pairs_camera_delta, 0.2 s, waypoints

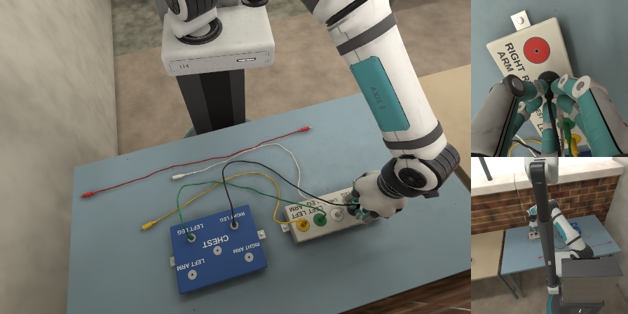R 326 126 611, 5 46 89, -84 49 -21, 18, tips 0 -17 147, 16 -5 147, 10 14 147, -10 14 147, -16 -5 147. Base. Camera 1522, -5 -46 -89

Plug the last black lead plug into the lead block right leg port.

position x=+0 y=+0 z=+0 grip=-9 thumb thumb_x=+0 thumb_y=+5 thumb_z=+0 index index_x=-6 index_y=+2 index_z=+0 middle middle_x=-3 middle_y=-4 middle_z=+0 ring ring_x=+4 ring_y=-5 ring_z=+0 little little_x=+5 little_y=+2 little_z=+0 | base forward=+0 left=+0 turn_left=+0.0
